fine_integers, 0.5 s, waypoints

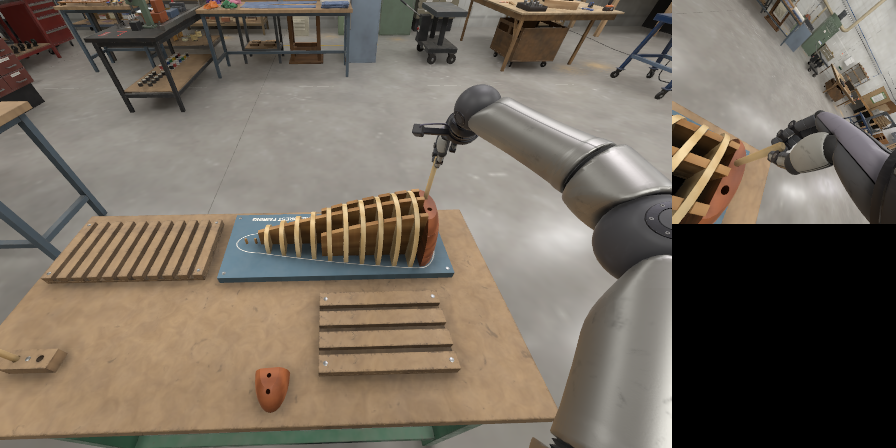R 677 -264 286, 5 1 -100, 96 -27 4, 3, tips 13 31 104, 20 49 105, 6 43 105, -9 36 47. Base. Camera 132 -5 649, 69 -2 -72, -3 -100 0
67712,-26383,28580,24819,18860,666,256,1296,3116,10432,1999,4920,10537,554,4343,10531,-901,3600,4735,0,0,0

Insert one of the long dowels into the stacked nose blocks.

67726,-26402,27185,24819,18859,667,0,1484,4029,10165,1845,4111,10234,550,4226,10488,-904,3602,4727,1,1,0
